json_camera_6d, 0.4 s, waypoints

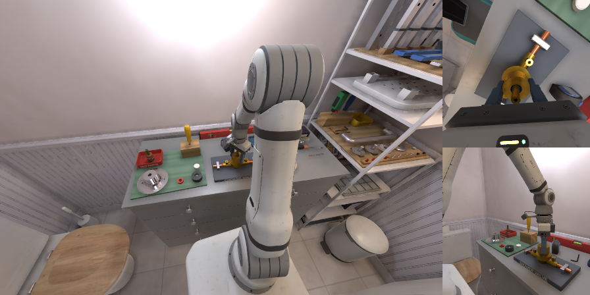R 81 50 772, 0 71 70, -73 -47 49, 51. Base. Camera 664, 0 -71 -70
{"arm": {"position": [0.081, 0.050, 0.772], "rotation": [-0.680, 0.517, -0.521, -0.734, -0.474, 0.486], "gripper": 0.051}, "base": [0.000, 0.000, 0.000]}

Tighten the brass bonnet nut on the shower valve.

{"arm": {"position": [0.080, 0.050, 0.772], "rotation": [-0.992, -0.086, 0.089, 0.124, -0.701, 0.702], "gripper": 0.041}, "base": [0.000, 0.000, -0.001]}
